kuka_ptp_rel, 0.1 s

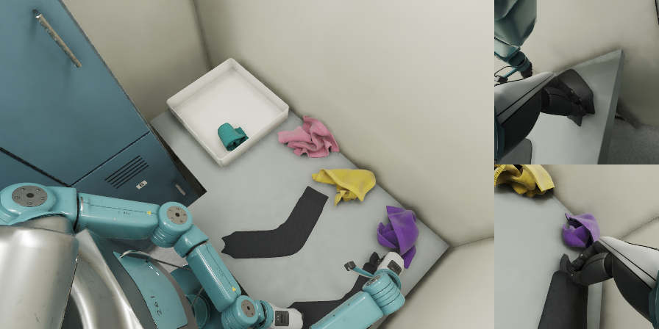R joints 42 12 2 59 12 -59 -6, 635 -336 817, 0 0 -100, 100 -4 0, 0, tips 15 38 125, 22 52 126, 4 51 126. L joints 49 -20 -95 70 5 -61 62, 331 -266 817, 10 -10 -99, -73 67 -14, 0, tips 15 -40 126, 22 -50 126, 4 -49 126. Torso joints 334. Base. Camera 323 -181 1744, 23 37 -90, 76 -64 -7

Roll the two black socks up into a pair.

R: PTP_REL {A1 -0.14, A2 0.00, A3 0.01, A4 0.32, A5 -0.02, A6 -0.15, A7 0.06}
R: SET_thumb({thumb_x 0.9, thumb_y 6.4, thumb_z -3.1})
R: SET_index({index_x -1.0, index_y -4.3, index_z -1.7})
R: SET_middle({middle_x 0.4, middle_y -1.5, middle_z -1.9})
L: PTP_REL {A1 0.02, A2 0.00, A3 0.03, A4 0.16, A5 -0.01, A6 -0.16, A7 -0.01}
L: SET_thumb({thumb_x 0.9, thumb_y -12.0, thumb_z -4.8})
L: SET_index({index_x -0.9, index_y 7.3, index_z -3.4})
L: SET_middle({middle_x 0.5, middle_y 4.9, middle_z -1.9})
